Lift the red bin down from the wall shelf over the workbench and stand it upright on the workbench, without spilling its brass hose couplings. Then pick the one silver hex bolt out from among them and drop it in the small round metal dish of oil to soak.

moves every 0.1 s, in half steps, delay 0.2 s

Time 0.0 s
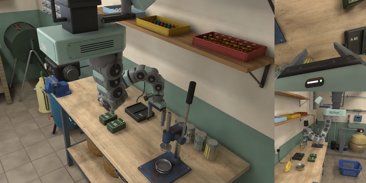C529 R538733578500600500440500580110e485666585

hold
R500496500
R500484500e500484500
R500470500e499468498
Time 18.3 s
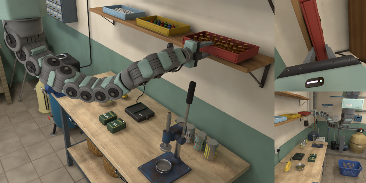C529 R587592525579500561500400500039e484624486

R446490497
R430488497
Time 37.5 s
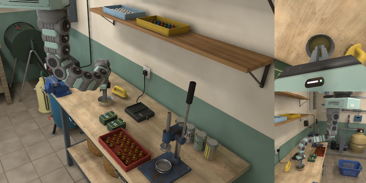C529 R448746661500600509505491599017e449669599

hold
hold
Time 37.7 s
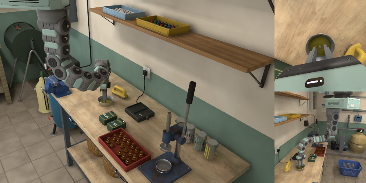C529 R448746661500600509505491599035e449669599

hold
R500498500
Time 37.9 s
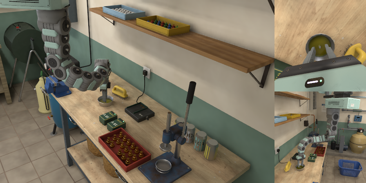C529 R448746661500600509505491599040e449669599

R500490500
R499480498
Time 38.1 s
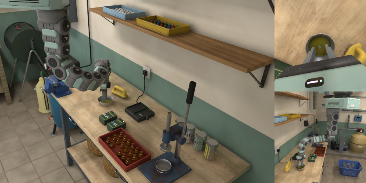C529 R448746661500600509505491599040e449669599

R498460497
R498440494e512472497
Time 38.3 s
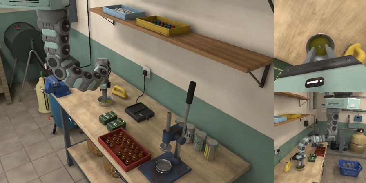C529 R448744661500600510505490599040e449669599

R498422494e521458499
R497412495e530442502
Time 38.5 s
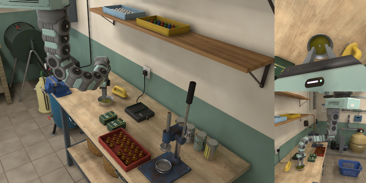C529 R447739660501600510505490599040e450667599

R500418493e529446505
R498432494e525454506
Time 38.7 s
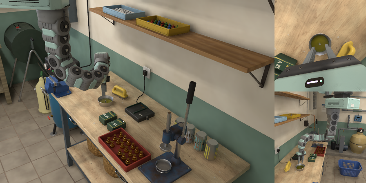C529 R447732660501599510505490599040e452663598

R498452497e520462506
R500470496e517468504
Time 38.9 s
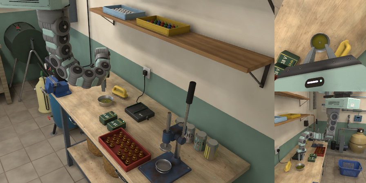C529 R447721659501599510505490599040e455657598

R499486498
hold
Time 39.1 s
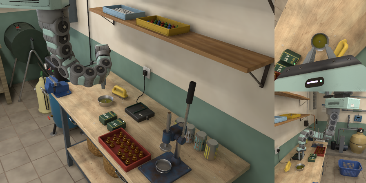C529 R447717659501599510505490599040e457652598

hold
hold
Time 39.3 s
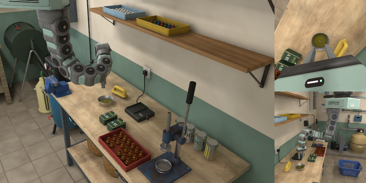C529 R447716658501600510505490599040e458650599

hold
hold
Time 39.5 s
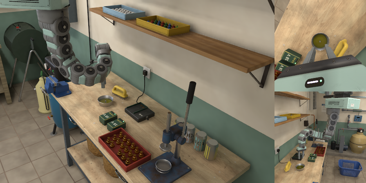C529 R447716658500600509505491599040e458650599

hold
hold
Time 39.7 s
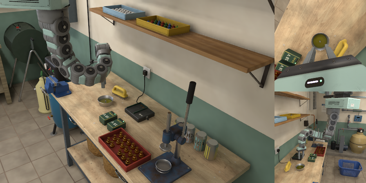C529 R447716659500600509505491599040e458650599

hold
hold
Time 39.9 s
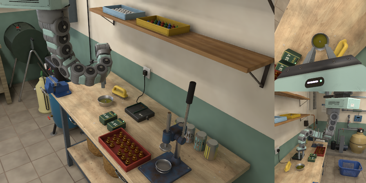C529 R447716659500600509505491599040e458650599

hold
hold
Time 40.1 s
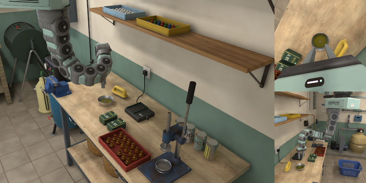C529 R447716659500600509505491599040e458650599

done
